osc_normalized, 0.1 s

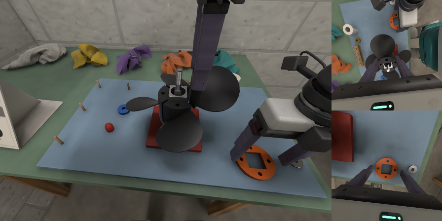R 282 -223 43, 0 0 -100, -10 -99 0, 104. L 383 -64 207, -1 -2 -100, -100 10 0, 61. Base. Head 0 48. Camera 149 0 354, 67 0 -74, 0 -100 0

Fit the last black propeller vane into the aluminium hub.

[0.000, 0.000, 0.000, 0.000, 0.000, 0.000, -0.63, 0.001, 0.000, -0.012, 0.000, 0.000, 0.000, 0.20, 0.000, 0.000, 0.000, 0.000, 0.000]
